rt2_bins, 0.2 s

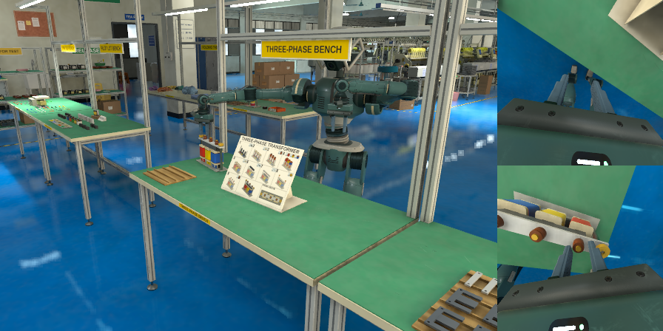R 306 -748 991, 0 0 -100, 2 -100 0, 30. L 421 123 1124, 0 0 -100, 0 -100 0, 43. Base. Camera 2178 600 1506, -83 -46 -30, -48 88 0

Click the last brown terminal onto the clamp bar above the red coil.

0 128 128 129 128 128 128 184 128 128 128 128 128 128 155 128 128 128
